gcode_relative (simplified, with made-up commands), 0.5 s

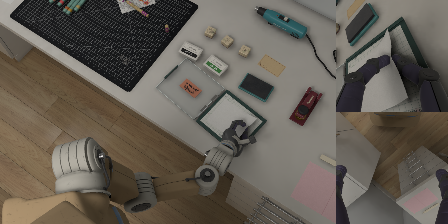R 282 -24 365, 0 0 -100, 0 100 0, 126, tips 0 -74 146, 0 74 147. L 488 463 30, 54 59 -60, 29 -80 -53, 0, tips 0 5 147, 0 -9 149. Camera 217 -27 1402, 2 40 -92, 98 -17 -5

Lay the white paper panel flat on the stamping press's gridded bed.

T2 G91 G1 X3.1 Y-4.1 Z-4.5 A-16.4 B-5.4 C0.4 S13.7
T2 M100 (thumb) 0.0 28.8 5.1
T2 M100 (index) 0.0 -31.1 7.3
